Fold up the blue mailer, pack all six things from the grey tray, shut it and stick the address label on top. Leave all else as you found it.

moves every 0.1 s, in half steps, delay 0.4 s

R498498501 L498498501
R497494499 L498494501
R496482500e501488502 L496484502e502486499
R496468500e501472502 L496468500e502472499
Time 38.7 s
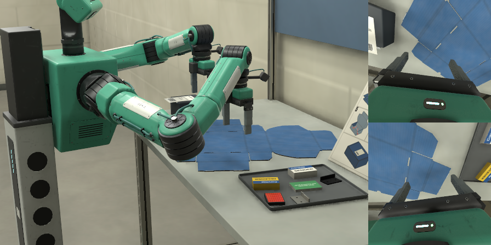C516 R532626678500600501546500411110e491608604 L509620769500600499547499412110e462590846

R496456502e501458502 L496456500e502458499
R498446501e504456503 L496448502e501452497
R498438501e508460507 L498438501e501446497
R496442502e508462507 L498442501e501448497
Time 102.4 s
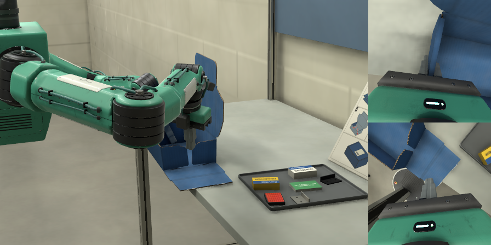C516 R497626634502595530585514450000e471576530 L483650728539591512529500404009e403612792

R497524472516530514500
R497526472516530514500
R496526471516532514500
R494526472516532514500
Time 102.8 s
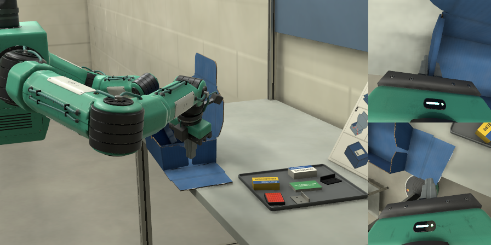C516 R497630627500591542570530435000e461577520 L483650728539591512529500404009e403612792

R493526474516530514500
R490536478517526511500
R486546482520520508500
R476562488523512501500
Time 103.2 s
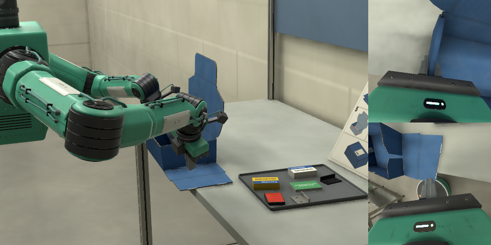C516 R497636620502585552549544425000e452577513 L483650728539591512529500404009e403612792

R470570495522506495500
R478548498513502495500
R491516500
hold
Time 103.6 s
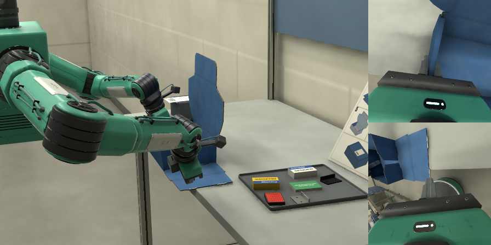C516 R495645616506578563533558425000e443576508 L483650728539591512529500404009e403612792

hold
R497520533500502500500
R498536560500506500500
R497512549e537520523
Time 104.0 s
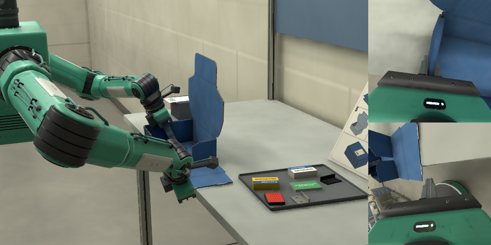C516 R492653616509572569533563430000e440577507 L483650727539591512529500404009e403612792

R496468522498502501500
R493436513499498503500
R491428516498496505500
R490424524498496508500
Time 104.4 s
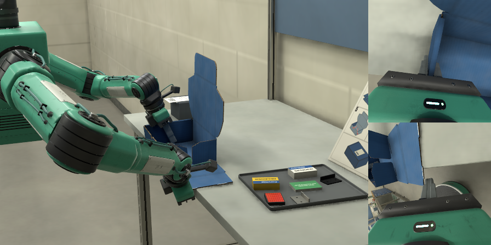C516 R492658623510572569531563429000e445581510 L483650727539591512529500404009e403612792

R488428529499496512500
R486430537503494514500 L498504501501500497500
R484434542506494515514
R489440551508494514509
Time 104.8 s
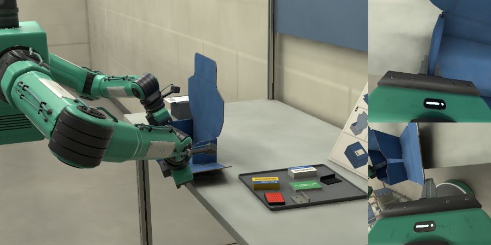C516 R491645626507573568530563429000e446578510 L483649728539591512530500404009e403612792

R498446560506494511520
R513456568502498504500e560508545
R525466573496502497531e570508558
R530476577491504491500e575506569
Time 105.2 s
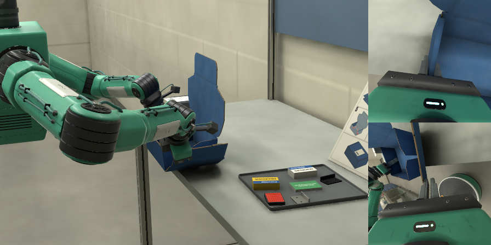C516 R488631633497572570526568431013e450578512 L483649728539591513530500405009e403612792

R530482577486504487510e576500575
R526490570480506484500
R520496559474508482506
R517502548473508478500
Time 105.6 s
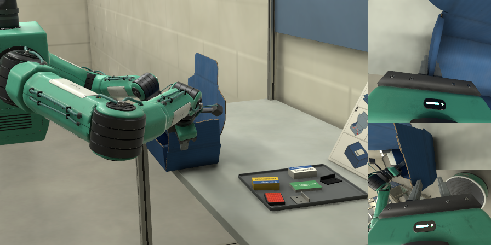C516 R492623648495572569525568431042e462579521 L483650728539591513530500405009e403612792

R515508537473508478504
R512514530472508477500
R511518528472510477500
R508522523470510478500
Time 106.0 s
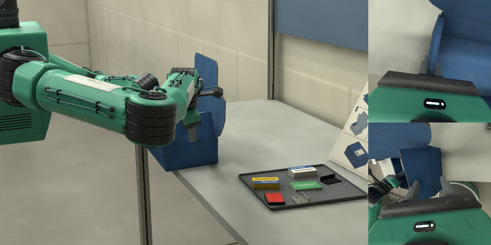C516 R497622661507582557529552420058e477578537 L483650728539591513530500405009e403612792

R507522517468508479504e535486579
R502522512469508480500e530486577
R499522507470508482500e525488573
R497532506477506487500e518500559
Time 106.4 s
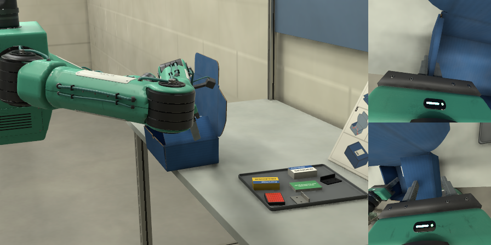C516 R500625668525589538531530410062e486576553 L483650728538591513531500405009e404612792

R497542506486504491496e510512544
R496548502494502497500
R496552500497500499486
R496554497
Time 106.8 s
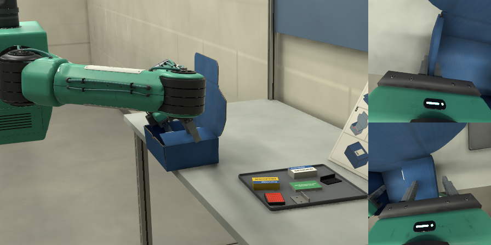C516 R501629670539591516528505404066e492573569 L483650728539591513531500405009e403612792

R499552494
R500534496
hold
hold
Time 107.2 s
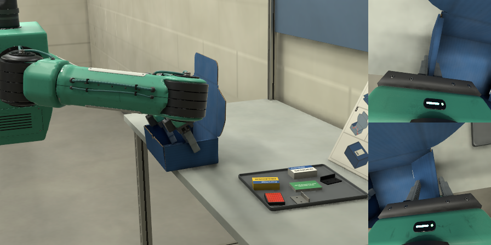C516 R501640671541590512527500404049e494577575 L483650728539591512530500405009e403612792

R499500498500500500488
hold
hold
hold
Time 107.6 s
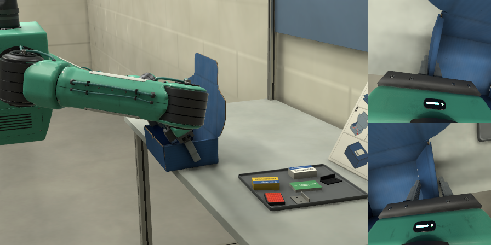C516 R501645671541590512527500404049e493581575 L483649728539591512530500405009e403612792

R499498498500500500490
R501500493500500500490
R502500490500500500490
R501500486500500500490
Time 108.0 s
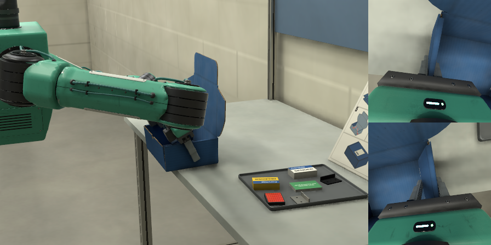C516 R501646671541590512527500404038e493581574 L483649728539591512530500405009e403612792

R503502485498500501490
R502502487497500499490
R502504492495502498490
R502504495495502498490
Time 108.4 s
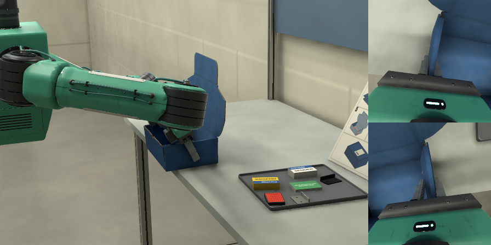C516 R501645669541590513527501404026e493581573 L483650728539591512530500405009e403612792

R502504495496500500490
R502504495497500499490
R500504496496500497491
R501504497495500498491
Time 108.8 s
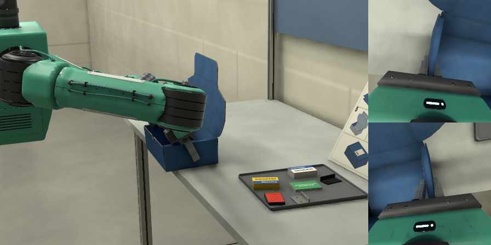C516 R501645668541590513527502404021e492581571 L483650727539591512530500405009e403613792

R501506497496500500491
hold
R499504498496500497492
R499504498496500497493
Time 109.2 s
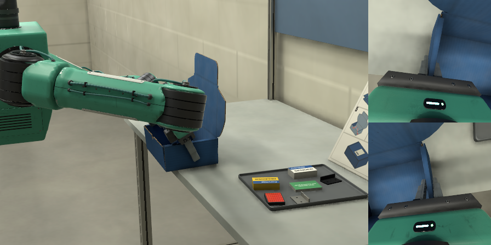C516 R502645668541590513527502404017e492581570 L483650727539591512530500405009e404613792

R498504501497500499495
R499504503498500501495
R499504503498500501497
L500502500
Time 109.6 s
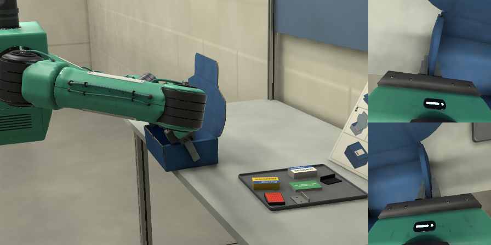C516 R502645667541590513527501404010e492581571 L483650728538592512530500405009e404612792

R497506504
R496516502e501502506
R496526502
R496538502
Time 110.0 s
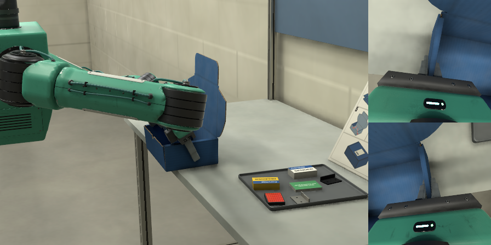C516 R502645667541591512528500404009e492581571 L482650728538592512530500405009e404612792

R496546502501502502508
R496546502
R497542504
R499540503
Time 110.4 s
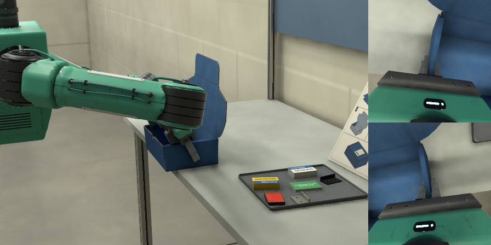C516 R502646667542590511528499404009e492580571 L482650728537592512530500405009e404612792

hold
R502538504
hold
hold
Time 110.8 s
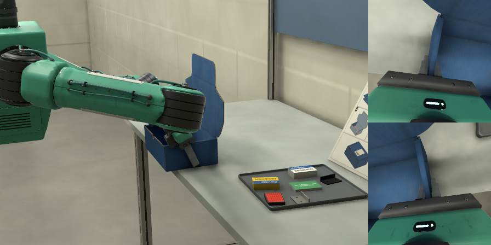C516 R501650667539591511527500404010e492583572 L482650728538592512530500405009e404612792

hold
R501514502502500495490 L504494498
R504496503 L504486500
R518484508503500494500 L520482503
R536478512e505482504 L534484504
R555482514501498497500e506480511 L551490507500498500500
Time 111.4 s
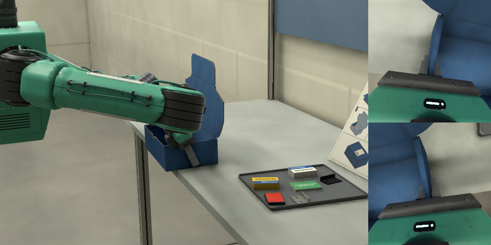C516 R501650667538592511527500404010e492583572 L482650728537592512530500405009e404612792

R568492518e505490513 L564496509
R574498519e505494518 L570498512
R571496519 L567498512500498500500
R545494512501500497500 L541496505
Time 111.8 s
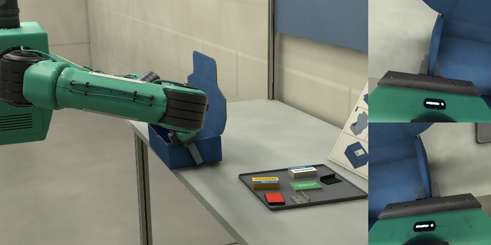C516 R505648668540591511527500404009e492581572 L487648729540591513530500405009e405612792

L513496500
hold
hold
R499498503 B501499500
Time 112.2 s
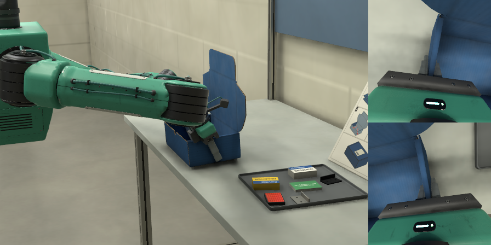C516 R520647672540591512529500404009e493579575 L501647732540591514531500405009e412610788

B506493500
B516482500
R502498499 B526470500
B531463500
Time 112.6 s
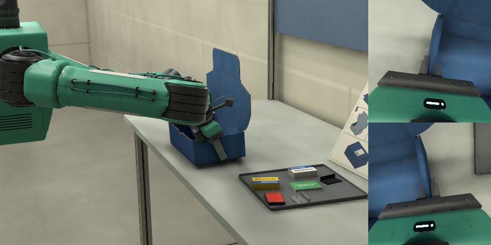C516 R522647672540591512529499404009e494579575 L503647733540591514532500405009e413610787

B531463500
B526469500
B517481501
hold
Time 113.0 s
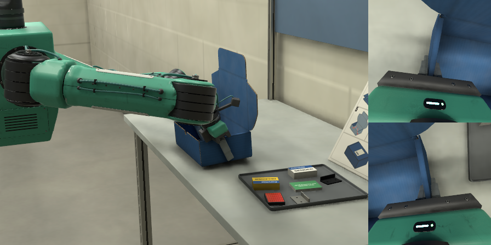C516 R530646668541591511529499404009e501579571 L510647729541590514532500405009e421610782

hold
hold
hold
hold
